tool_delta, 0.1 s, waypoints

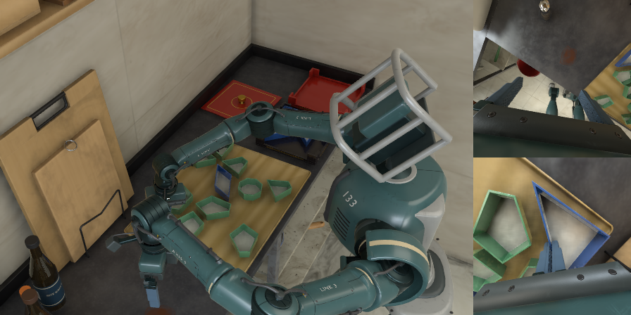R -218 1277 1160, -9 100 -2, -96 -10 -28, 3. L -168 1030 758, 0 100 0, 12 0 99, 110. Base. Camera 1301, 0 66 75, 100 0 0

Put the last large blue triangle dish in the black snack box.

R500501492500501501498 B500500500
